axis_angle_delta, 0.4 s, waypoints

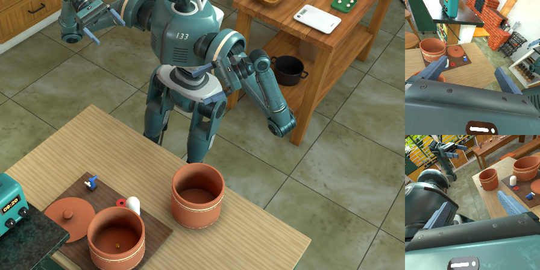R 277 -150 444, 7 94 -33, 97 -15 -21, 110. L 304 276 451, 72 -57 -39, -59 -80 9, 110. Base. Camera 1322 901 1571, -57 -34 -75, -58 81 8

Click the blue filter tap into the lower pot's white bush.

right position: 0.0 0.0 0.0
left position: 7.6 -2.2 -1.8; rotation: -0.76 0.64 -0.15 25.0
base: 0.0 0.0 0.0
